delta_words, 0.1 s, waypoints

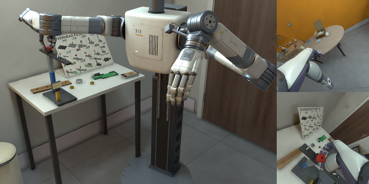R -528 527 1656, 0 100 1, 60 -1 80, 27, tips 16 25 124, 24 67 125, 6 68 125, -9 41 57, -22 41 52. L 125 408 815, 0 100 0, 54 0 84, 96, tips 15 12 123, 21 -106 124, 4 -106 125, -13 -107 122, -28 -104 102. Base. Camera 841, 0 45 90, 100 0 0

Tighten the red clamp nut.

R up 1 away 1 cw 18 close 15t502518495i499492498m500492497r500500500l500500499 L right 1 up 1 away 1 tipaway 0 B500500500
